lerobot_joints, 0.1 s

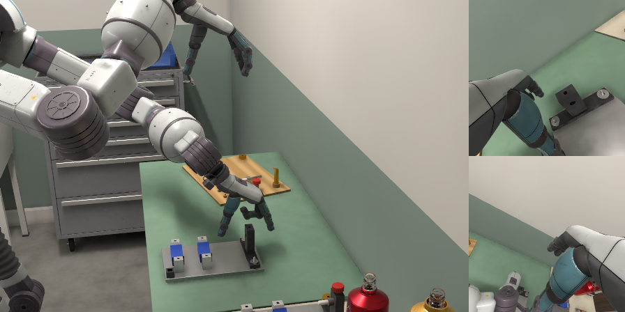R joints 89 37 -50 110 54 -105 54, 700 -123 523, 0 0 -100, 100 0 0, 119, tips 21 -14 152, 30 130 154, 6 130 155. L joints 69 12 -78 77 21 -77 77, 773 -103 57, 0 2 -100, -99 -15 0, 83, tips 22 12 152, 22 -129 153, 9 -54 93. Torso joints 545. Camera 699 -1644 892, 3 93 -37, 100 -3 -2
{"right_j1.pos": 88.5, "right_j2.pos": 36.9, "right_j3.pos": -50.4, "right_j4.pos": 109.7, "right_j5.pos": 54.2, "right_j6.pos": -104.6, "right_j7.pos": 54.1, "right_grip.pos": 100, "right_thumb_x.pos": 21.3, "right_thumb_y.pos": -13.6, "right_thumb_z.pos": 151.9, "right_index_x.pos": 29.9, "right_index_y.pos": 129.6, "right_index_z.pos": 153.6, "right_middle_x.pos": 5.7, "right_middle_y.pos": 130.3, "right_middle_z.pos": 154.5, "left_j1.pos": 69.4, "left_j2.pos": 11.5, "left_j3.pos": -78.4, "left_j4.pos": 76.6, "left_j5.pos": 21.5, "left_j6.pos": -77.0, "left_j7.pos": 76.5, "left_grip.pos": 70, "left_thumb_x.pos": 22.2, "left_thumb_y.pos": 12.3, "left_thumb_z.pos": 152.3, "left_index_x.pos": 21.6, "left_index_y.pos": -128.8, "left_index_z.pos": 152.8, "left_middle_x.pos": 8.6, "left_middle_y.pos": -54.3, "left_middle_z.pos": 92.8, "t1.pos": 545.0}

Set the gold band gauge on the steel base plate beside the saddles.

{"right_j1.pos": 88.5, "right_j2.pos": 36.9, "right_j3.pos": -50.4, "right_j4.pos": 109.7, "right_j5.pos": 54.2, "right_j6.pos": -104.6, "right_j7.pos": 54.1, "right_grip.pos": 100, "right_thumb_x.pos": 21.2, "right_thumb_y.pos": -13.5, "right_thumb_z.pos": 151.9, "right_index_x.pos": 30.0, "right_index_y.pos": 129.5, "right_index_z.pos": 153.6, "right_middle_x.pos": 5.7, "right_middle_y.pos": 130.2, "right_middle_z.pos": 154.5, "left_j1.pos": 69.6, "left_j2.pos": 11.8, "left_j3.pos": -78.2, "left_j4.pos": 76.9, "left_j5.pos": 21.7, "left_j6.pos": -77.1, "left_j7.pos": 76.4, "left_grip.pos": 71, "left_thumb_x.pos": 21.1, "left_thumb_y.pos": 13.7, "left_thumb_z.pos": 152.1, "left_index_x.pos": 21.6, "left_index_y.pos": -126.9, "left_index_z.pos": 153.1, "left_middle_x.pos": 8.7, "left_middle_y.pos": -54.4, "left_middle_z.pos": 93.0, "t1.pos": 545.0}
